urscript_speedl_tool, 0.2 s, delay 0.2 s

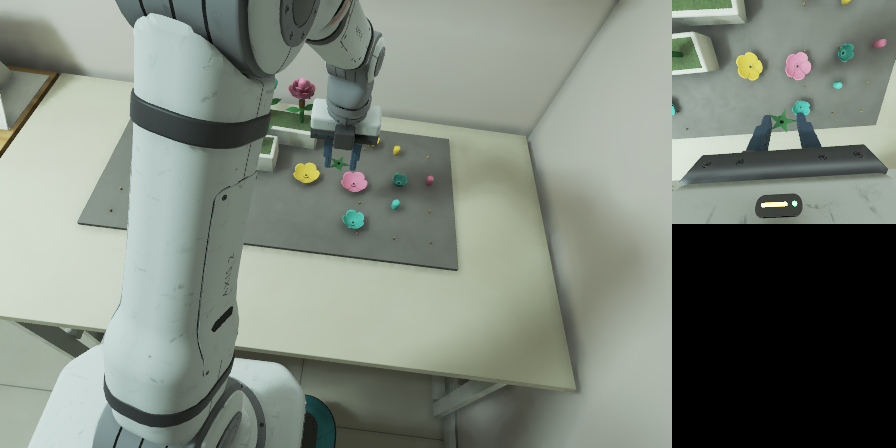R 57 582 510, 0 100 0, 100 0 -9, 35. Base. Camera 738, 7 84 54, 100 -8 0

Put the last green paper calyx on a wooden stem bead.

speedl(in_tool([0.059, -0.227, -0.057, 0.02, -0.01, 0.22]), a=5)
rq_move(179)
set_base([0.000, 0.000, 0.00])
